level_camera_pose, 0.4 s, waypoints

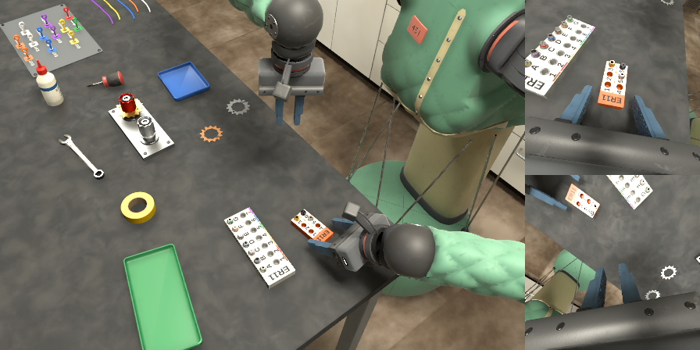R 50 624 647, 0 100 0, -100 0 -1, 21. L 128 792 496, -53 64 55, 72 0 69, 60. Camera 1672, 0 78 63, 100 0 0
R513656412500600500400500499021 L532698374447564555572500569060

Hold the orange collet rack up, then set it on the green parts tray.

L532700374447564555572500569020
